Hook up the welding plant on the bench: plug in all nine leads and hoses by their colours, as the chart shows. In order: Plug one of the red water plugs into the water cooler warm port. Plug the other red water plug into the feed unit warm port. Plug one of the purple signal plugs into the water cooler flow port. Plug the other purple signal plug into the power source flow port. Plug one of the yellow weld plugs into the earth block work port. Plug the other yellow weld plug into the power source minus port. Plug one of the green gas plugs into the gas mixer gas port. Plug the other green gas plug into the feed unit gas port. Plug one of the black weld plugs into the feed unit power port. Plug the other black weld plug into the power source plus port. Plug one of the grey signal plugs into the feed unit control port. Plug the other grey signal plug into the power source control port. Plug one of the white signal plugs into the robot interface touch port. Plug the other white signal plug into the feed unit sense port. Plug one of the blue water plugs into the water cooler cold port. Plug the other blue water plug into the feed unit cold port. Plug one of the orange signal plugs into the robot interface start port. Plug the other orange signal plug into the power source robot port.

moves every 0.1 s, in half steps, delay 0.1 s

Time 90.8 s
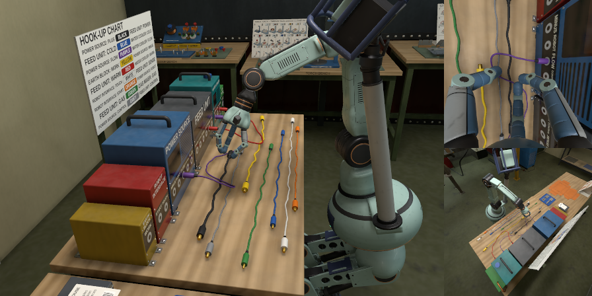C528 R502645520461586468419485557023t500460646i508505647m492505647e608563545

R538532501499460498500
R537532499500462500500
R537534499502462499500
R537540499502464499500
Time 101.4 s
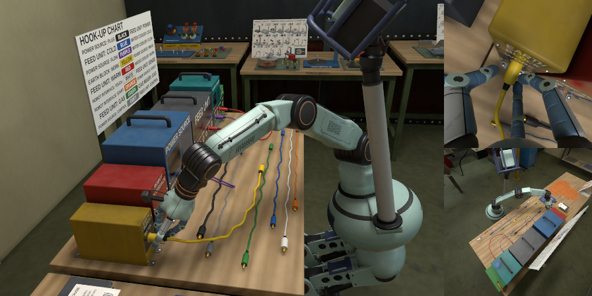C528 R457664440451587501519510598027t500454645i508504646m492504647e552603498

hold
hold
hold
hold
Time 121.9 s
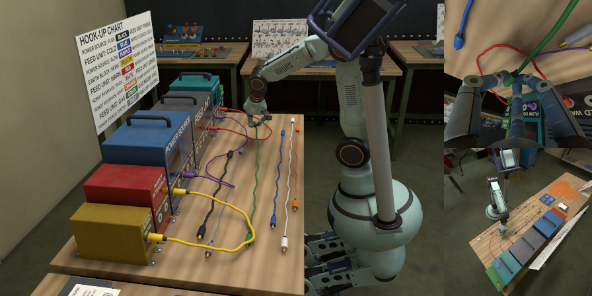C528 R525658612489592539401494486007t500475645i505502646m496501647e595565544

R450474581502464496500
R455478580502462496500
R462482578504462495500
R470484578505462497500
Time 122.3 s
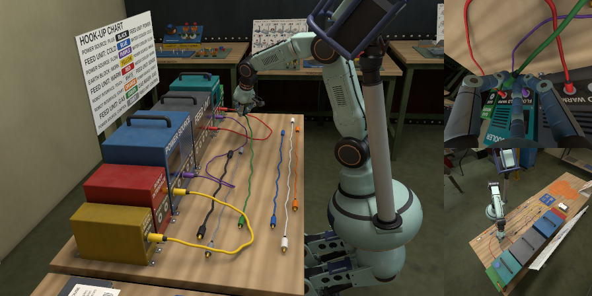C528 R514652630482592535409498459007t500476645i505502646m496501647e585569554

R478490576503462498500
R484496575502462496500
R492502572505464497500t500523488i468483470m533483469
R499504573505462497500t500524488i467482469m534482468
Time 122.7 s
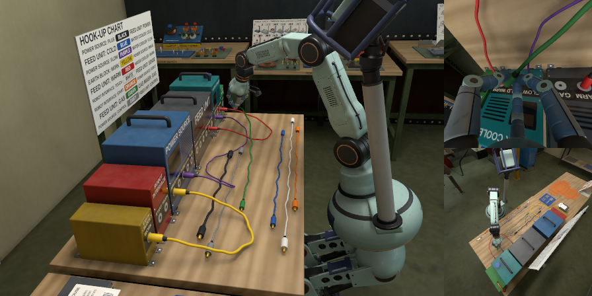C528 R509650645476592531422501438007t500476645i505502646m496501647e580572562

R508508572505462497500t500523488i468483470m533483469
R512514572505462497500t500517492i474486479m527486478
R517516569505462497500t500519492i472485477m528485476
R520518569505462497500t500518492i474486479m527486478
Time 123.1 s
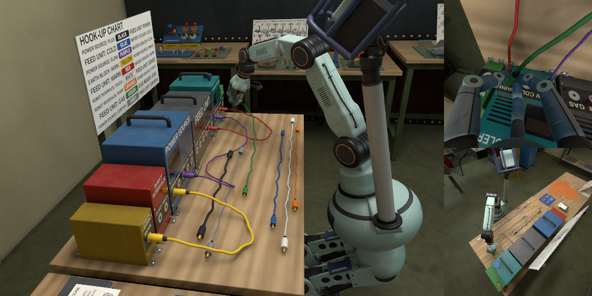C528 R509652660470592526443504418007t500476645i505502646m495501647e577578574

R523520570504464500500
R520520569504464500500
R514524566506466499500
R503530556504472500500
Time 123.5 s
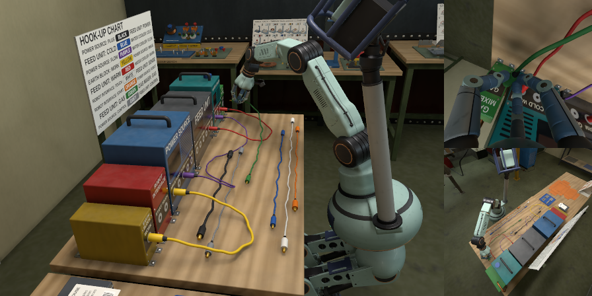C528 R514657678464591519471508405007t500475645i505502647m495501647e576588591

R486534536502482499500
R475530517
R481518504
hold
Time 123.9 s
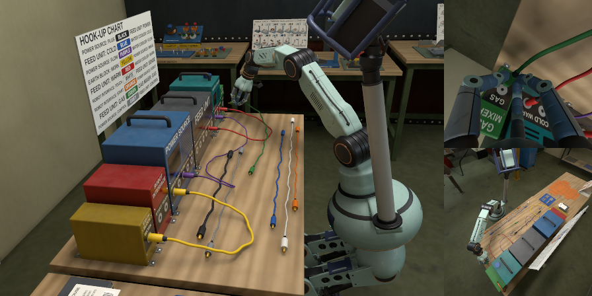C528 R511663684462591516482510402007t500475645i505502647m495501647e574595598

R500500500501500502500
hold
hold
hold
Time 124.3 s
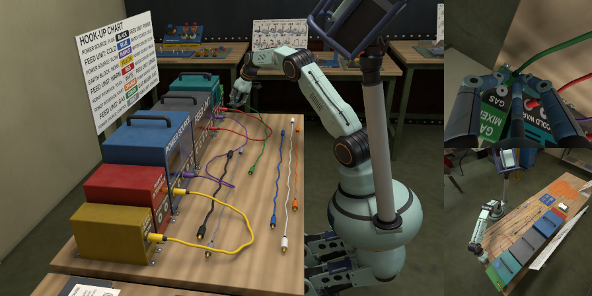C528 R510664684462591516482510402007t500475645i505502647m495501647e573595598

hold
R488498500501498502500
R475496501502498503500
R475498501501498502500
R480498502
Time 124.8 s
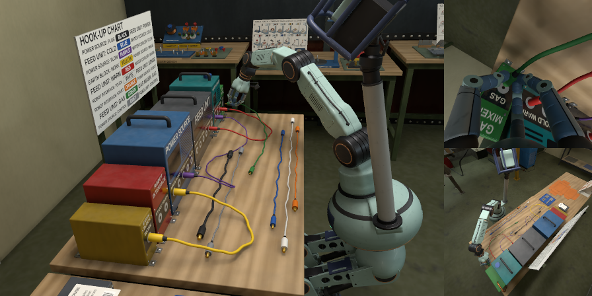C528 R506663684460590516483510402007t500475645i505502647m495501647e572596598

R486500504
R489500502
R494500501
Rt500520491i472485477m528485476
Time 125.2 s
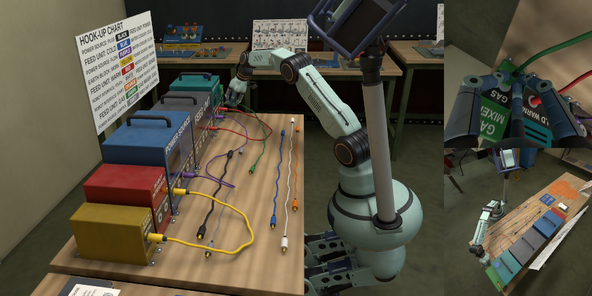C528 R504663685460590516483510402007t500475645i505502647m496501647e571598599

Rt500522489i469484473m531484472
Rt500525487i466482469m534482468
Rt500526487i465482467m535482466
R491500501
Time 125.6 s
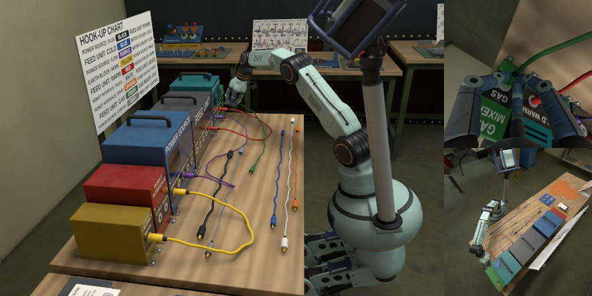C528 R504663685460590516483510402007t500476645i505502646m496501647e571598599

R487500501
R483502503
R483502503
R480500502
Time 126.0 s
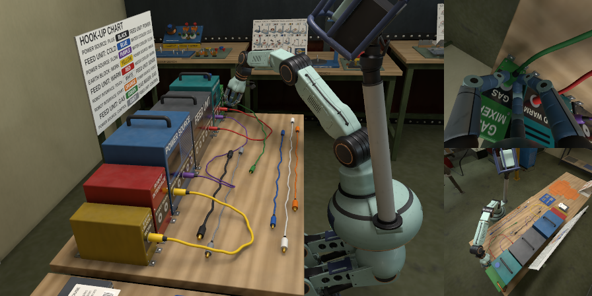C528 R503663685461590516483510402006t500476645i506502647m496501646e570600600

R479500503
R480502502
R487502501i464481466
Rt500525487
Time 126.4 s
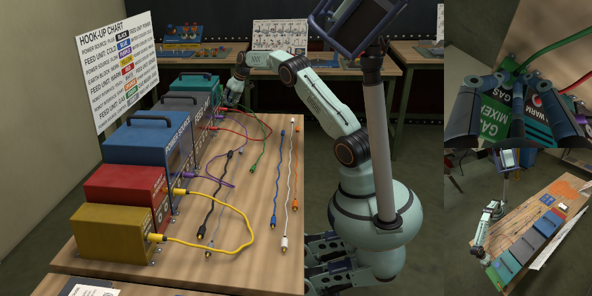C528 R501663686461591516483510402006t500476645i506502647m497501646e570601601

hold
R489502502
R497502499
R508502498
R508502498
Rt500523488i467483469m532483469
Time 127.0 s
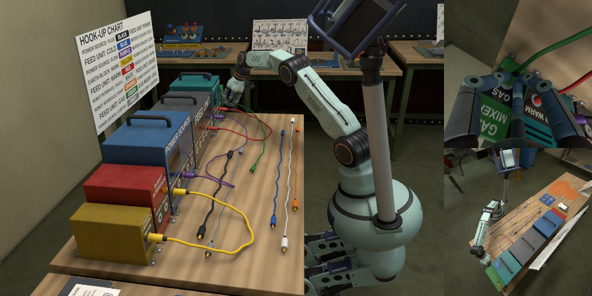C528 R502663685460590517483510402006t500476645i506502647m496501647e570600600

Rt500524488i466482469m533482468
Rt500525486i465481466m534482465
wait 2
Rt500489500i498500497m503500496
Rt500484500i503503500m496504500
Rt500484499
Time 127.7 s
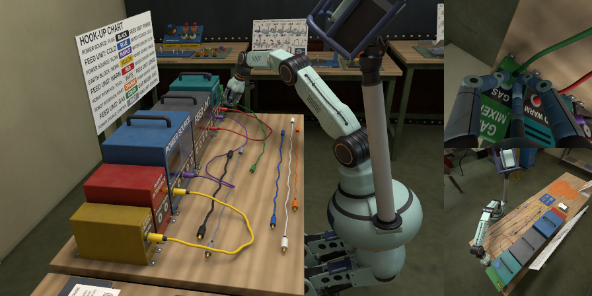C528 R502663685460590516484510402010t500472644i506502646m495501646e570600600

Rt500489500
Rt500501501
Rt500506502
hold
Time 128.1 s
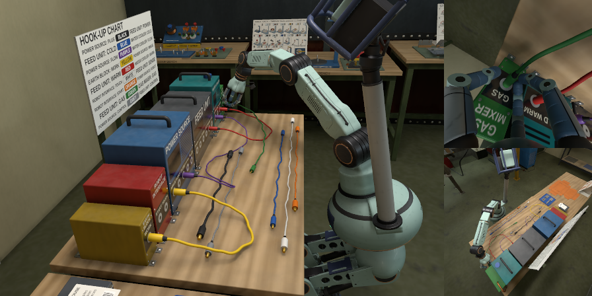C528 R503663685460590516483510402023t500460645i508505647m492505647e570599600

hold
hold
hold
R508480498
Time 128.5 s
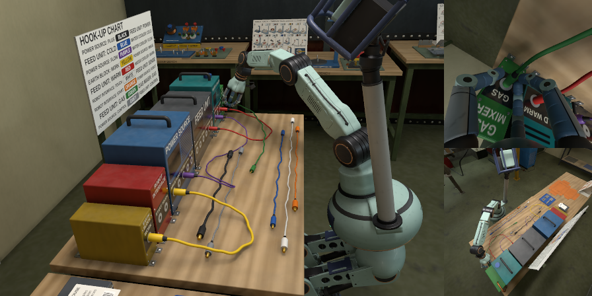C528 R503663685460590516483510402019t500466646i508505647m492505647e570599600

R519458493
R540444488
R553442480499504498500
R545456450496514493500
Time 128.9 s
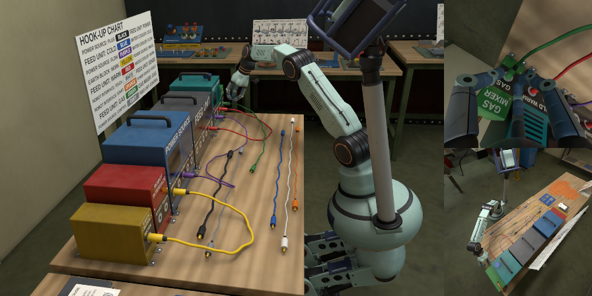C528 R510652683460590517482511402019t500466646i508505647m492505647e575592595

R525474420494526485500
R511486408493530481500
R503494407492532482500
R501496407490532483500
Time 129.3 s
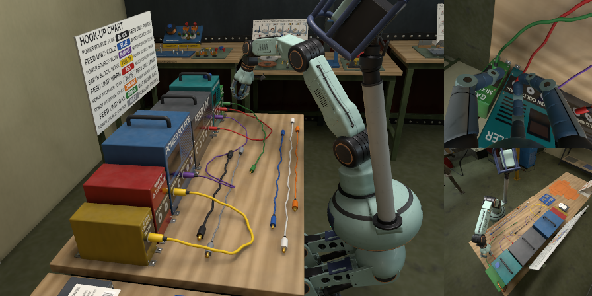C528 R515649667473594519466509407019t500466646i508505647m492505647e576582583

R500496409488532484500
R500498409486532485500
R500498409485532486500
R501498411485532486500
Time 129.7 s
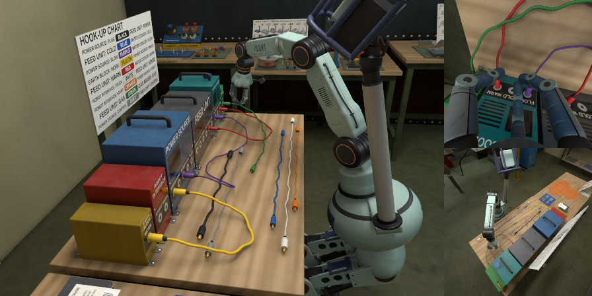C528 R516648644490598515442506419019t500466646i508505647m492505647e577575568

R502500413483532487500
R503504415482532490500
R502506413481532491500
R502506413481532491500
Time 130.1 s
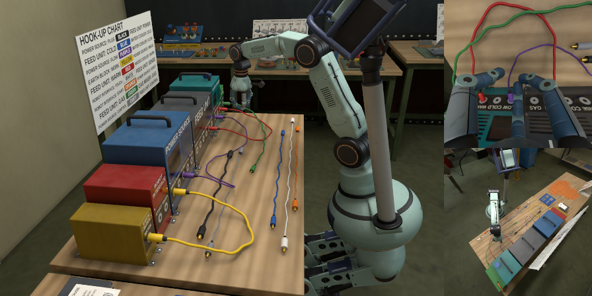C528 R517648625500600504425503434019t500466646i508505647m492505647e578573562

R503508415482534492500
R505510414481534495500
R504510416479532496500
R504512416477532497500
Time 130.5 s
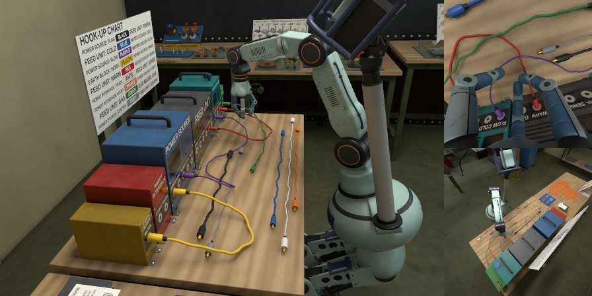C528 R519650606504599490411499455019t500466646i508505647m492505647e581571557

R505514418478532499500
R507514417479532501500
R508516419480534502500
R508518419480534502500
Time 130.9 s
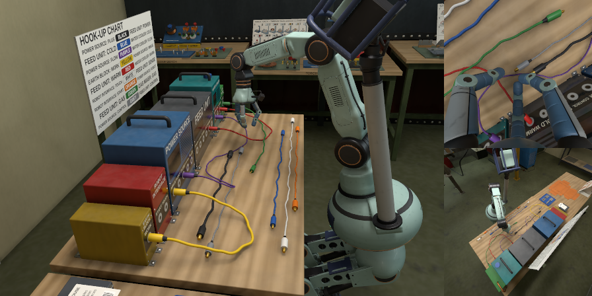C528 R520653589500597477403495476019t500466646i508505647m492505647e585569553

R509518420481532504500
R509520418482532506500
R509518420482532506500
R509518420481532507500
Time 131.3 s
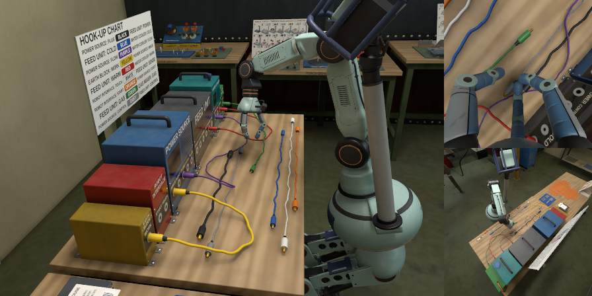C528 R522657569489593464401490505019t500466646i508505647m492505647e594565545

R510520422482532508500
R511526428485530509500
R510534438489526509500
R506540464494514506500
